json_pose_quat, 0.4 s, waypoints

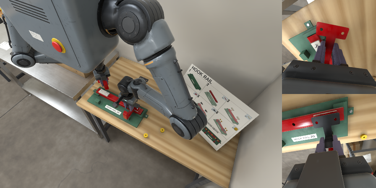R 87 -139 111, 0 0 -100, -1 -100 0, 24. L 181 122 82, 0 0 -100, 81 -58 0, 23. Base. Camera -300 -445 917, 51 30 -81, 50 -87 -1
{"right": {"position": [0.087, -0.139, 0.111], "rotation": [0.000, -1.000, 0.003, 0.002], "gripper": 0.024}, "left": {"position": [0.181, 0.122, 0.082], "rotation": [0.000, -0.889, -0.458, 0.001], "gripper": 0.023}, "base": [0.000, 0.000, 0.000]}

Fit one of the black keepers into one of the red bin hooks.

{"right": {"position": [0.087, -0.138, 0.111], "rotation": [0.001, -1.000, 0.003, 0.001], "gripper": 0.000}, "left": {"position": [0.141, 0.113, 0.090], "rotation": [0.000, -0.967, -0.256, 0.002], "gripper": 0.000}}
